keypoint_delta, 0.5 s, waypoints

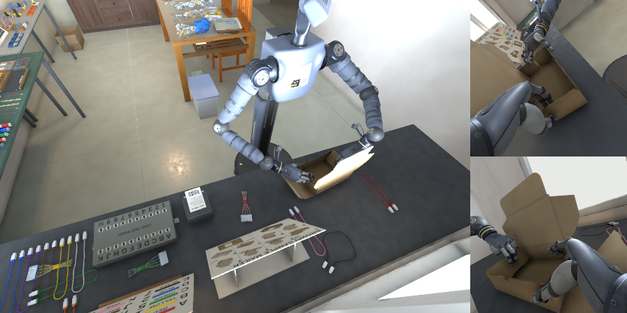R 399 941 621, 86 41 31, 45 -29 -84, 90, tips 15 -9 124, 21 95 126, 5 96 126, -8 96 121, -28 92 108. L 610 956 688, -1 100 -1, 89 1 46, 21, tips 16 -33 122, 24 -68 125, 6 -69 124, -10 -41 62, -22 -40 56. Base. Camera 1012, 2 80 60, 100 -2 0

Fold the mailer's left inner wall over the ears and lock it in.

R501506499501495500497503506t500501500i500500500m499500500r496494500l500500500 L506513502493500497501499502t500500500i499504499m500503499r500500501l500500500 B500500500
